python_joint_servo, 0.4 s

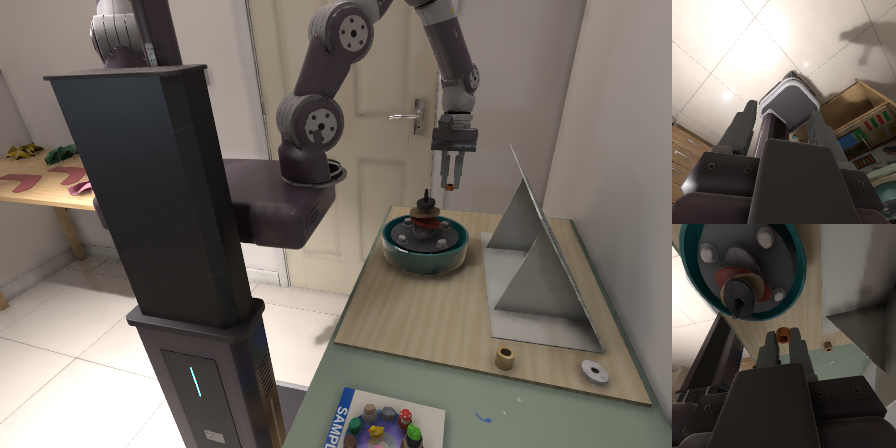R joints 48 27 7 116 -16 41 -32, 240 -451 1029, -26 2 -97, -6 -100 0, 17. L joints 36 14 23 123 0 20 0, 295 356 1006, 0 0 -100, 58 -82 0, 66. Torso joints 789. Base. Camera -603 -441 1367, 84 27 -47, 28 -96 -6
right.servo_j([0.843, 0.480, 0.128, 2.018, -0.278, 0.723, -0.555])
right.gripper.move(0.017)
left.servo_j([0.621, 0.250, 0.396, 2.144, 0.002, 0.353, -0.007])
left.gripper.move(0.066)
torso.move(0.789)
base.move(0.000, 0.000, 0.000)

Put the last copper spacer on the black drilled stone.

right.servo_j([0.785, 0.463, 0.140, 2.043, -0.264, 0.712, -0.506])
right.gripper.move(0.000)
left.servo_j([0.621, 0.251, 0.396, 2.143, 0.003, 0.354, -0.007])
